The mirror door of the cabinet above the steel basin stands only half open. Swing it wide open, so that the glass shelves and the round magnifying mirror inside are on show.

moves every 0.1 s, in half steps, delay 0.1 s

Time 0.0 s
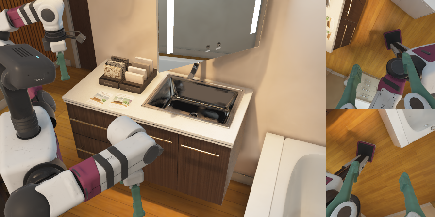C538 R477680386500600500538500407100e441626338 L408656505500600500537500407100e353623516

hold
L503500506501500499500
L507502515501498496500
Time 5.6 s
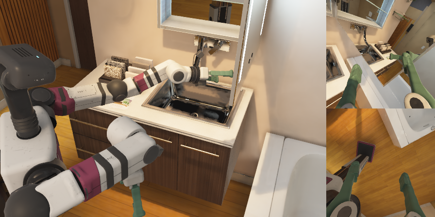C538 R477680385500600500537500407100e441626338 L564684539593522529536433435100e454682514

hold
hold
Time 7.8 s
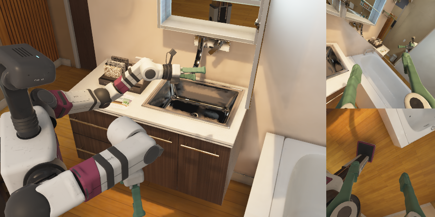C538 R477680386500600500537500407100e441626338 L536684548596518520527430434100e432705534

hold
hold
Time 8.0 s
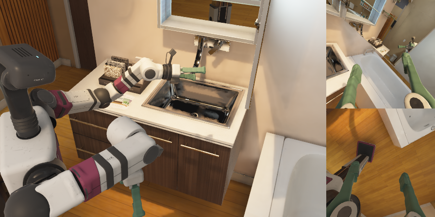C538 R477680386500600500537500407100e441626338 L536684548596518520527430434100e432705534

hold
hold
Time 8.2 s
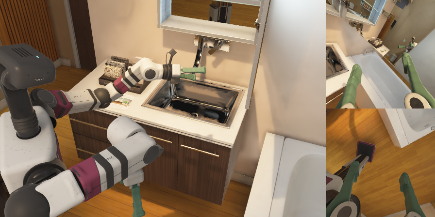C538 R477680386500600500537500407100e441626338 L536684548596518520527430434100e432705534

done
